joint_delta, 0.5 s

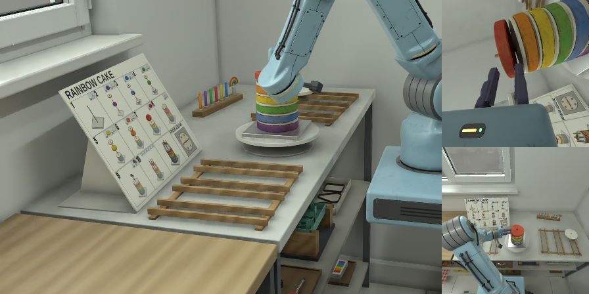R joints -47 28 -21 133 -99 87 42, 439 2 198, 32 -92 -21, -6 20 -98, 28. Torso joints 448. Base. Camera -19 1576 570, 35 -88 -31, -94 -35 -5

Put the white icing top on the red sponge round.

R526408546443631427360505 B500500500
